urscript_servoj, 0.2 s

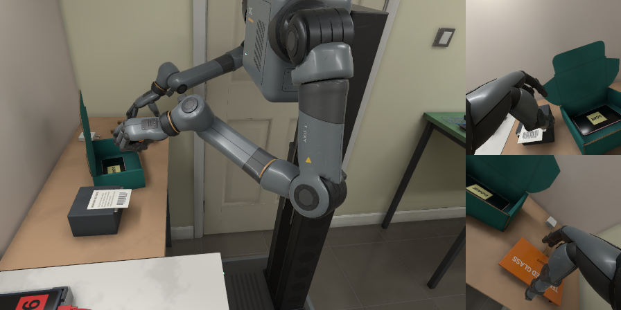R joints -19 53 -16 113 24 -42 31, 449 -375 65, 0 -1 -100, 100 3 0, 96, tips 17 -13 122, 29 104 124, 6 107 125, -18 107 121. L joints -6 27 -53 122 -40 -58 87, 458 25 192, 42 -31 -85, -90 -22 -37, 26, tips 17 -17 123, 26 -75 125, 6 -44 75, -13 -40 67. Torso joints 830. Base. Camera 328 766 626, -18 -83 -53, -98 17 6
servoj([-0.3334, 0.9271, -0.2745, 1.9713, 0.4128, -0.7360, 0.5393]) # right
rq_move(0) # right
set_thumb([0.017, -0.013, 0.122]) # right
set_index([0.029, 0.104, 0.124]) # right
set_middle([0.006, 0.107, 0.125]) # right
set_ring([-0.018, 0.107, 0.121]) # right
servoj([-0.1031, 0.4652, -0.9182, 2.1278, -0.7066, -1.0119, 1.5100]) # left
rq_move(186) # left
set_thumb([0.017, -0.017, 0.123]) # left
set_index([0.026, -0.075, 0.125]) # left
set_middle([0.006, -0.044, 0.075]) # left
set_ring([-0.013, -0.040, 0.067]) # left
set_torso([0.830])
set_base([0.000, 0.000, 0.0000])

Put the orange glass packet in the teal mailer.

servoj([-0.3208, 0.8918, -0.3002, 1.9204, 0.3834, -0.7042, 0.5300]) # right
set_thumb([0.017, -0.014, 0.121]) # right
set_index([0.030, 0.107, 0.124]) # right
set_middle([0.006, 0.107, 0.124]) # right
set_index([0.027, -0.075, 0.125]) # left
set_middle([0.006, -0.043, 0.075]) # left
set_base([0.000, 0.000, 0.0002])
